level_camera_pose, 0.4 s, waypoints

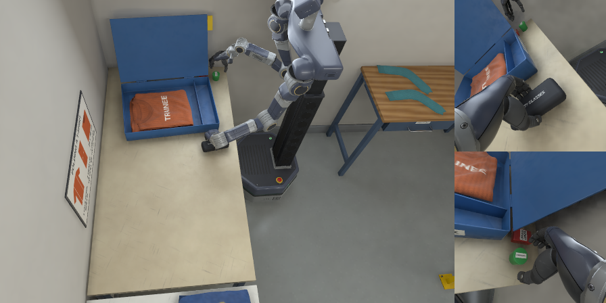R 99 1564 1590, 0 100 0, -95 0 32, 72, tips 15 4 124, 21 91 125, 4 90 125, -13 91 122, -28 92 108. L 91 1623 1077, 0 100 0, 23 0 -97, 52, tips 16 -14 125, 21 -81 126, 4 -80 125, -12 -79 121, -27 -78 109. Base. Camera 2462, 8 84 53, 100 -10 0
R525891647500600500405500532072t500500500i500500500m500500500r500500500l500500500 L523906519500600500523500403052t500500500i500500500m500500500r500500500l500500500 B500500500

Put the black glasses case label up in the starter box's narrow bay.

R525891648500600500405500532072l500501500 L522895519500600500523500403037t498467492i500519497m500509499r501505499l501501500
